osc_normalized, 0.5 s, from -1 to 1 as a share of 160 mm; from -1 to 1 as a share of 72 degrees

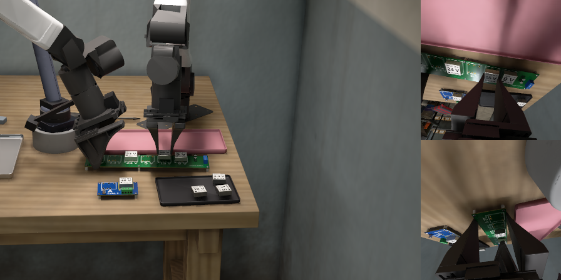R 133 0 15, 29 31 -90, -73 68 0, 54. L 219 110 32, 19 -18 -97, 69 73 -1, 24. Camera 1153 -797 636, -61 68 -41, 73 68 5

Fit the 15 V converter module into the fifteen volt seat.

[0.000, 0.000, 0.000, 0.000, 0.000, 0.000, -0.17, 0.000, 0.000, -0.024, 0.002, 0.001, -0.001, 0.63]
